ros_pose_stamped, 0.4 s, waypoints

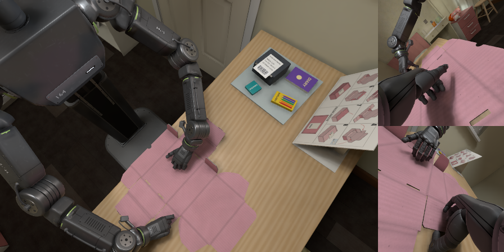R 573 -165 780, 3 9 -100, 39 92 9, 29, tips 13 11 91, 13 68 91, 5 37 62, -8 34 55, -18 33 50. L 456 58 789, 2 -7 -100, -2 100 -7, 0, tips 58 -73 72, 19 -52 98, 4 -61 101, -10 -49 99, -26 -46 86. Base. Camera 656 -2 1669, -30 21 -93, 73 68 -8
right_pose: {position: {x: 0.5726, y: -0.1649, z: 0.7804}, orientation: {x: 0.199, y: 0.979, z: 0.046, w: 0.007}}
right_gripper: {position: 0.0289}
right_thumb: {thumb_x: 0.0128, thumb_y: 0.0109, thumb_z: 0.0908}
right_index: {index_x: 0.0128, index_y: 0.0682, index_z: 0.0914}
right_middle: {middle_x: 0.0053, middle_y: 0.0366, middle_z: 0.0622}
right_ring: {ring_x: -0.0080, ring_y: 0.0336, ring_z: 0.0551}
right_little: {little_x: -0.0178, little_y: 0.0326, little_z: 0.0500}
left_pose: {position: {x: 0.4557, y: 0.0577, z: 0.7889}, orientation: {x: -0.008, y: 0.999, z: -0.037, w: 0.008}}
left_gripper: {position: 0.0000}
left_thumb: {thumb_x: 0.0582, thumb_y: -0.0732, thumb_z: 0.0725}
left_index: {index_x: 0.0193, index_y: -0.0517, index_z: 0.0985}
left_middle: {middle_x: 0.0037, middle_y: -0.0612, middle_z: 0.1013}
left_ring: {ring_x: -0.0103, ring_y: -0.0492, ring_z: 0.0991}
left_little: {little_x: -0.0256, little_y: -0.0461, little_z: 0.0859}
base: {forward: 0.0000, left: 0.0000, turn_left: 0.000}

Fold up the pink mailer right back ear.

right_pose: {position: {x: 0.5732, y: -0.1551, z: 0.7829}, orientation: {x: 0.198, y: 0.977, z: 0.078, w: 0.012}}
right_gripper: {position: 0.0288}
right_thumb: {thumb_x: 0.0123, thumb_y: 0.0108, thumb_z: 0.0908}
right_index: {index_x: 0.0126, index_y: 0.0678, index_z: 0.0921}
right_middle: {middle_x: 0.0053, middle_y: 0.0367, middle_z: 0.0624}
right_ring: {ring_x: -0.0081, ring_y: 0.0337, ring_z: 0.0552}
right_little: {little_x: -0.0174, little_y: 0.0328, little_z: 0.0501}
left_pose: {position: {x: 0.4528, y: 0.0649, z: 0.7737}, orientation: {x: -0.008, y: 1.000, z: -0.019, w: 0.000}}
left_thumb: {thumb_x: 0.0542, thumb_y: -0.0762, thumb_z: 0.0715}
left_index: {index_x: 0.0185, index_y: -0.0486, index_z: 0.0971}
left_middle: {middle_x: 0.0047, middle_y: -0.0483, middle_z: 0.1023}
left_ring: {ring_x: -0.0103, ring_y: -0.0462, ring_z: 0.0981}
left_little: {little_x: -0.0256, little_y: -0.0441, little_z: 0.0849}
